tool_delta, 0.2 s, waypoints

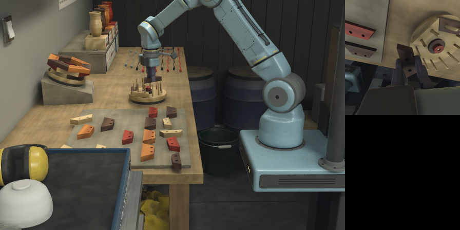R -81 483 1760, 1 100 1, -51 0 86, 23. Camera 603, 0 34 94, 100 0 0

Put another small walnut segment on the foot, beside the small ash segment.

R472525507499500488477
